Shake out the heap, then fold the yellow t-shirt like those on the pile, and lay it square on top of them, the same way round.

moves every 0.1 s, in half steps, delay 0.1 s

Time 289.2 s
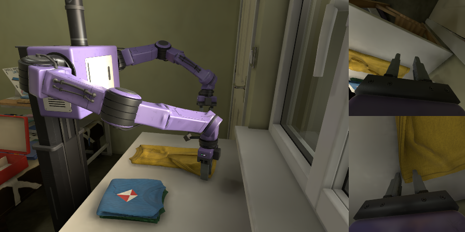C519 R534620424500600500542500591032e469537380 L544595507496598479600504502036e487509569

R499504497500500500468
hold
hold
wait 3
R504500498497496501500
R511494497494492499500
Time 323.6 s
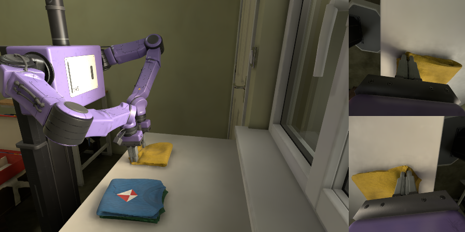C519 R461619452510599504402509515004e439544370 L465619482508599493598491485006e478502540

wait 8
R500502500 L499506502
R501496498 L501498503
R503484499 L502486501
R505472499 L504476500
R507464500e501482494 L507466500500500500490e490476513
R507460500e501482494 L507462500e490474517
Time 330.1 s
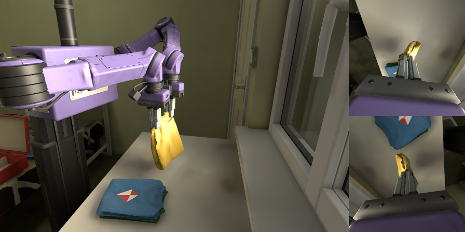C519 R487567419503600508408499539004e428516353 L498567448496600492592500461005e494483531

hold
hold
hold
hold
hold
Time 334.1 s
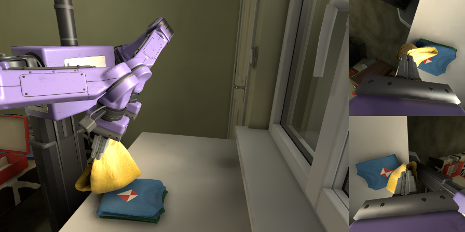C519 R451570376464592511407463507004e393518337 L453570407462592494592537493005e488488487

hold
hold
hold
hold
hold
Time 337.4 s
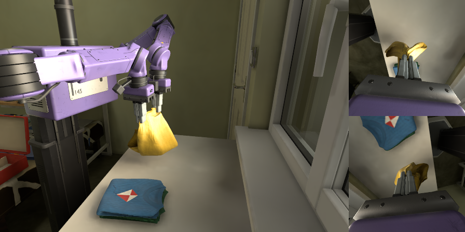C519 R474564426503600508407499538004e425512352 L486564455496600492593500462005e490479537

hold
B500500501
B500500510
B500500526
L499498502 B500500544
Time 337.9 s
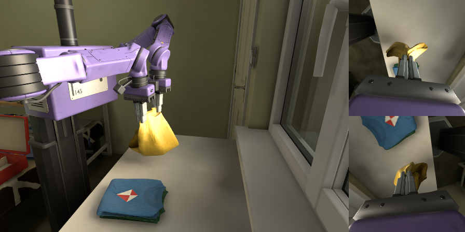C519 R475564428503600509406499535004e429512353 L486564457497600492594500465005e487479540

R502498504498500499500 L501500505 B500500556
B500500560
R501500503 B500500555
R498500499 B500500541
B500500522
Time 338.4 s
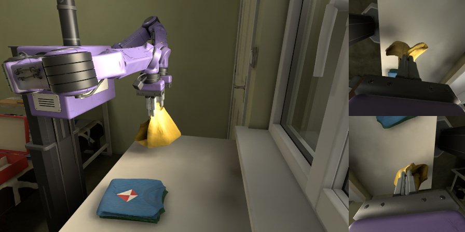C519 R482564446501600508401500516004e452512363 L487564477498600491599500484005e472479558

hold
R499500495 L499498495
hold
hold
hold
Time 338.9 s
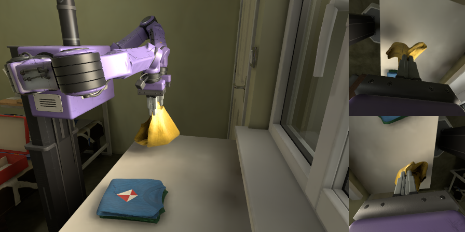C519 R482564447501600508401500515004e452512363 L487564477498600492599500485005e471479559

hold
hold
hold
hold
hold
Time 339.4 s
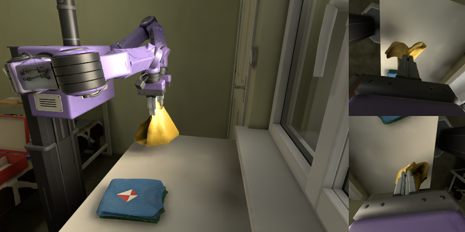C519 R482564447501600508401500515004e452512363 L487564477498600491599500485005e471479559

hold
hold
hold
hold
hold
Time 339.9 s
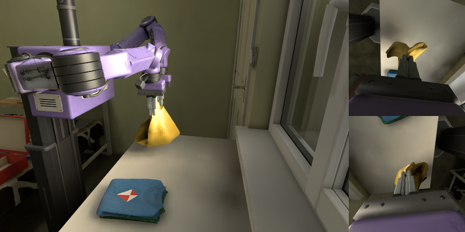C519 R482564447501600508401500515004e452512363 L487564477498600491599500485005e471479559

hold
hold
hold
hold
hold
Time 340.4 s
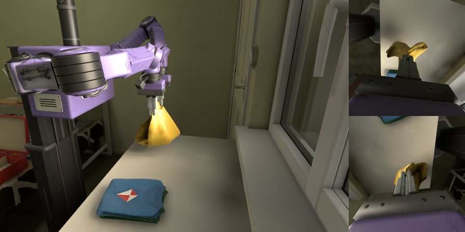C519 R482564447501600508401500515004e452512363 L487564477498600491599500485005e471479559

hold
hold
hold
hold
hold
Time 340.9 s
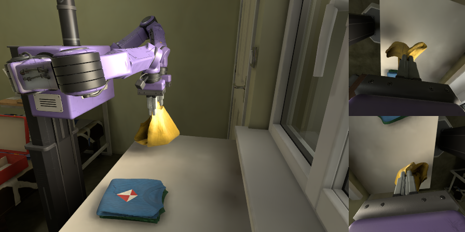C519 R482564447501600508401500515004e452512363 L487564477498600491599500485005e471479559

hold
R500510500 L500510500
R500520500 L500522500
R503536499501500503500 L502538501501500503500
R505548499 L504548500
R508554498501500505500e505536503 L510554499500500504500
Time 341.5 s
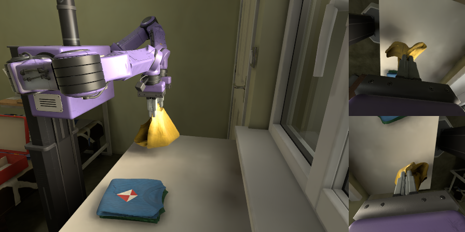C519 R482567447501600508401500515004e453513363 L487567477498600492599500485005e472480558

R510556499e505538503 L513554498500500504500
R513554498501500505500e505540503 L515552498500500504500
R515550498 L515550498500500504500
R521548496501500505500 L521548496501500505500
R526546495 L527546498
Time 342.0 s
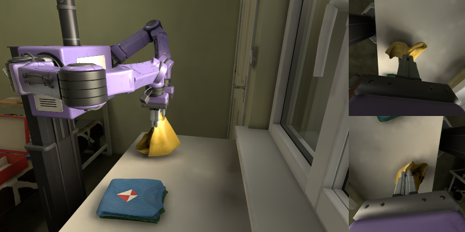C519 R485579446497600509401496515004e454522364 L490579477494599492599504485005e478485554

R534544494501500505500 L535544495501500505500
R541542494501500505500 L539544493e526538483
R545540494501500505500 L545540492500500504500
R549538492501500505500e510526518 L548538494500500504500
R545532492e509526517 L545530494500500504500
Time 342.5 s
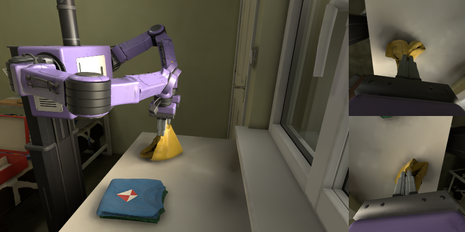C519 R491586445493599510401492515004e455526366 L496587476491599493598508484005e482491551

R536524494501500503500 L536524494
R524514495 L524514495501498503500
hold
hold
L500500500500500500500
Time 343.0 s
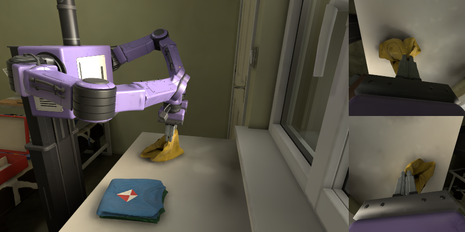C519 R498591444491599510402489515004e456529369 L503591475488599493598510485005e485495548

hold
hold
L500500500500500500521
hold
hold
hold
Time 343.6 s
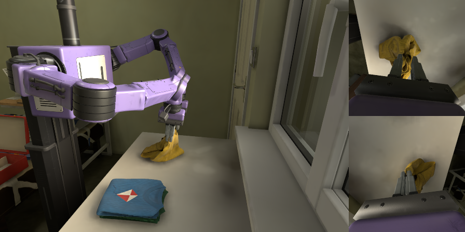C519 R498591444491599510402490515004e456529369 L503591475488599493598510485026e486495548

hold
hold
hold
hold
hold
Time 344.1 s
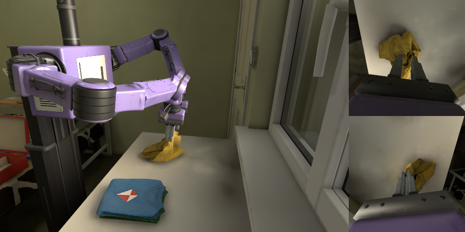C519 R498591444491599510402490515004e456529369 L503591475488599493598510485026e486495548

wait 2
L503500499500500500510
L505504499
L507508497
L505512496
L502514497
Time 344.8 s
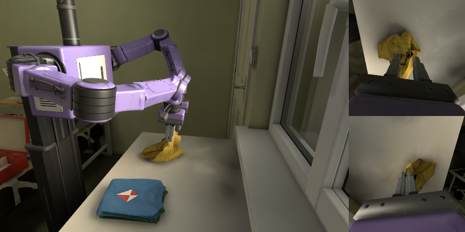C519 R498591444491599510402490515004e456529369 L504592475488599493598511485036e486496547

L500516496
L499518497
L499518497
L499518497
L498514496
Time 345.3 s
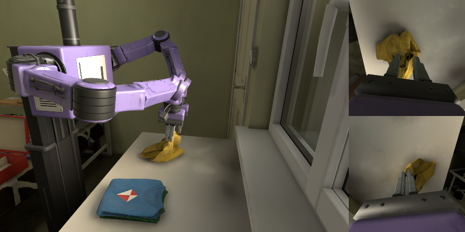C519 R498591444491599510402490515004e456529369 L504596474488599493598511485036e487497546

L499510497
hold
hold
hold
L498500499500500500464
hold
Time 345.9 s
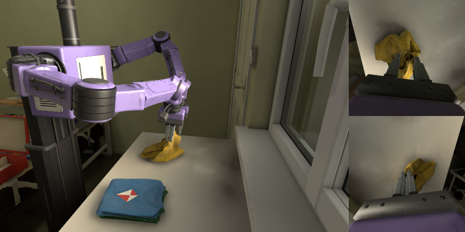C519 R498591444491599510402490515004e456529369 L504597474488599493598511485036e487498545

hold
hold
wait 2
R497490501 L499486502
R497480501 L496472502
R495464501499500497500 L492452502499500497500
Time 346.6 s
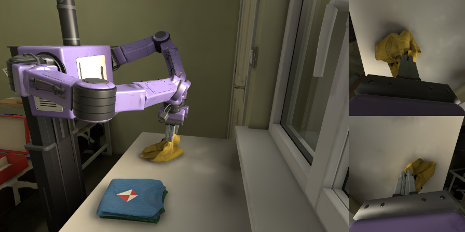C519 R498591444491599510402490515004e456528369 L503596474488599493598511485003e487497546

R490452501 L487438502e480468521
R486444503499500497500 L485428502500500496500e477464523
R485440502499500497500 L482424503
R482438503e498470492 L479424504499500497500
R479438504499500497500 L476424505499500497500
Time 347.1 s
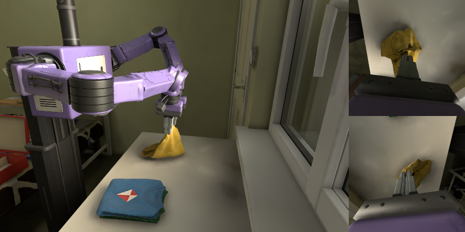C519 R496581445493599510402492515004e456522367 L501583474490599493598508485003e482490550

R477436503 L475426503
R475436506499500497500 L472428504501500498500
R474434505499498497500 L471428506501500498500
R468434507e491460495 L468430507499500497500e468470525
R465432507499500497500e490460494 L465430507e467472527
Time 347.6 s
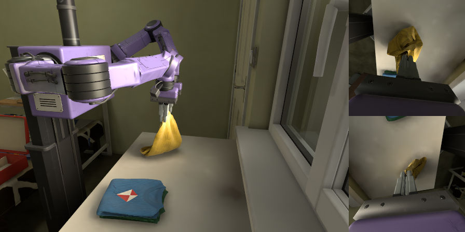C519 R491568445495599510401494515004e455514366 L496569475492599492599507485003e476482554

R461430507e490460494 L463430508499500497500e466474526
R460428509499500497500 L460432509e465472523
R456430507 L457432509501500498500e463472522
R455432508 L455434508501500498500e463474522
R454434507 L454436507
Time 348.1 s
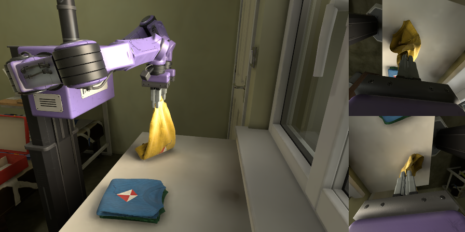C519 R484554447497600509401496515004e452506365 L488555477494599492599505485003e469477559

R453434509499500497500 L454436507499500497500
R453436509 L454438507
R451438508499500497500 L453438509499500497500
R451438508e481458500 L450440510
R448440509499500497500e481460500 L448440509499500497500
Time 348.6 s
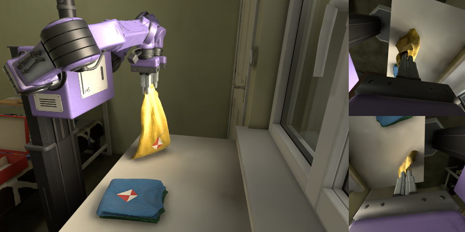C519 R474541449499600509401497516004e448496364 L479542478496600491599503485003e461472564

R448442509 L448442509e472492520
R445444509499498497500 L447444508499500497500e479500520
R447446508499498497500 L447446508e488508521
R452454506 L452454506501500498500e494510518
R461464507 L461464507501500498500e496506511
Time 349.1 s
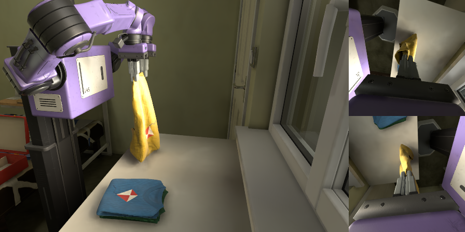C519 R464530450501600509401499515004e444488365 L469531480498600491599501485003e456472568

R475478503 L475478503
R487488502500500500500
hold
R500498500 L500498500
hold
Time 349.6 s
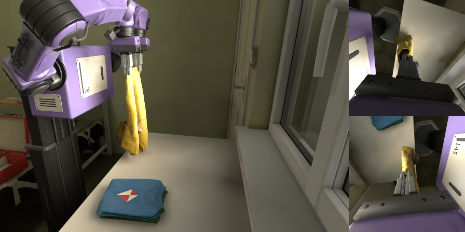C519 R460526451501600509401500515004e443486365 L464527480498600491599500485003e456472568

hold
R497500501 L497500501
R483500501 L484500504e503508507
R467500504 L468500507e506514510
R459500503 L460500509e502512513
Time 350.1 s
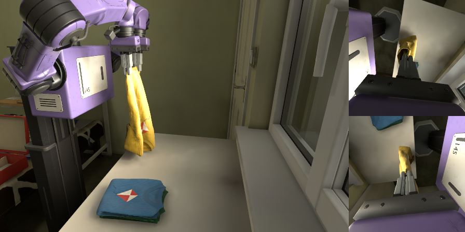C519 R459526451501600509401500515004e442486365 L463527481498600491599500485003e456473569

R463504503 L464504509
R491518499501500503500 L491518504501500503500
R522534494500500504500 L522534499501500505500
R548546489501500505500 L550546495
R561552488501500505500 L563552491501500505500
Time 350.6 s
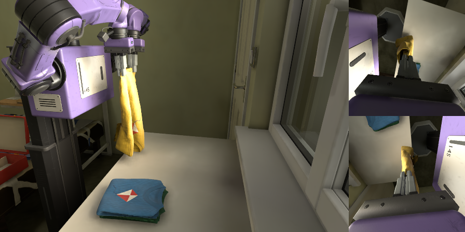C519 R456529451500600509401498515004e443488364 L460530482497600492599502485003e459475570

R564552487501500505500e525546497 L565552492
R560550489e524544498 L559550491501500503500
R560548489501500503500e523544500 L559548491499500502500
R559546491e521540501 L559546491501500503500
R562546490501500503500e521540503 L562546490501500503500
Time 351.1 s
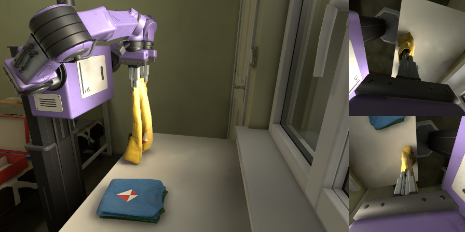C519 R468539449496599510401495515004e447496363 L473540480494599492599505485003e466479567

R560546489e520538505 L561546492501500503500
R559548491501500503500e520540505 L559548491
R557548490501500503500 L557546490499500502500
R556548492501500503500 L556548492501500503500
R557548490 L556548492
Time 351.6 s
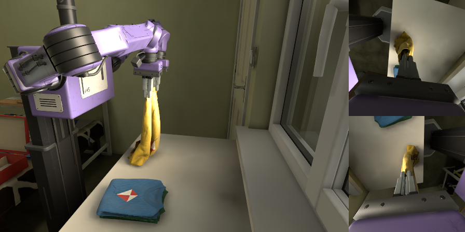C519 R480549447494599510401492515004e451504365 L485550478491599493599508485003e472483563

R556550492 L557550490499500502500
R556550492500500500500 L556550492
R555552491e518542513 L556552492
R555552491500500500500 L555552491500500500500
R553554490 L553554492
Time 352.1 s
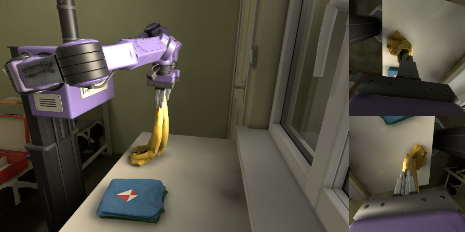C519 R491559445492599510402491515004e455511367 L496560476489599493598509485003e478488558

R553554490 L553554492
R553554490500500500500 L553554492500500500500
R553554492 L552554491
R551554493e517540522 L552556491
R552556491500500500500 L552556491500500500500
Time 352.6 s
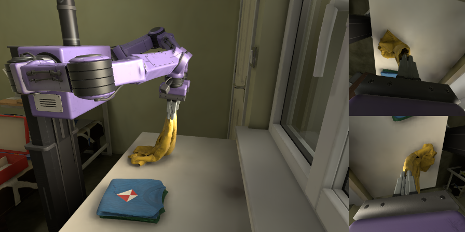C519 R502569443492599510402490515004e458518370 L507570475489599493598510484003e483494553

R552556491 L552556491e524540475
R552558491 L552556491
R549556492 L551556493
R549556492 L551556493499498497500
R549558492499500497500 L548558494
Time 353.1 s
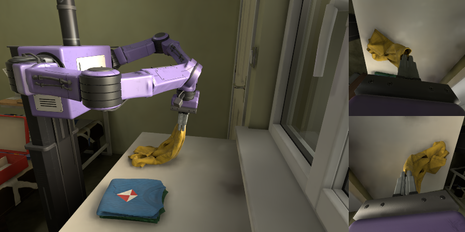C519 R512581442491599510402490515004e460525375 L517582473488599493598511484003e488501547

R549558492 L549558492498500496500
R549560492500500496500e510536529 L549560492
R549560492e509538531 L549558492499500497500
R549560492e507536532 L547558491500500496500
R547558491499500497500e508534537 L549558492
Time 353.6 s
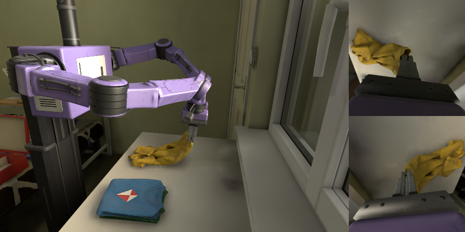C519 R522593440492599510402491515004e462532381 L527594472489599493598509485003e491509541

R547558491499500495500 L549558492500500496500
R548558494 L549558492
R551558493499500495500 L549558492499500495500
R551558493 L549558492499500495500
R552556491499500495500 L551558493499500495500
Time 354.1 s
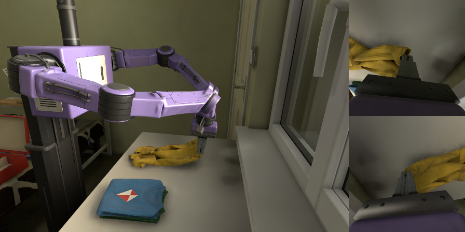C519 R532604439494599510401493515004e464537391 L536605470492599493599507484003e493518533

R551556493500500493500 L551556493499500495500
R544548493 L544548493499500495500
R534538494 L534538494e497544475
R521522496 L521524496e496526484
Le498516492
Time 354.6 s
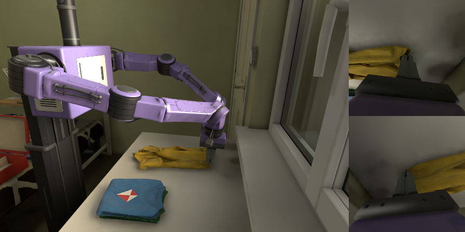C519 R540614437497600509401495515004e466541404 L545615469494599492599505484003e493527526

hold
hold
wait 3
R500500500
hold
hold
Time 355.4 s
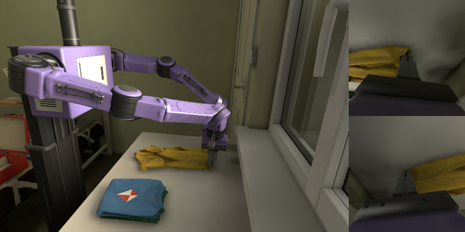C519 R541615437498600509401496516004e466541405 L546616468495600492599504484003e493528526

hold
hold
R500500500498500499524 L500500500501500498525
hold
hold
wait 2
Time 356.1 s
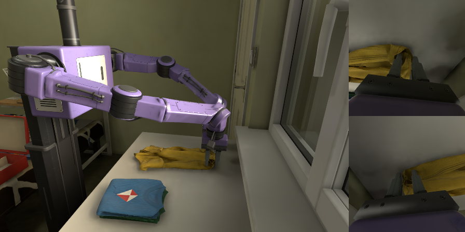C519 R541615437498600509401497516028e466541405 L546616468495600492599503484028e493528526

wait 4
Le499510506
Le496524514
Le496538519
Le493546519
Le491550518
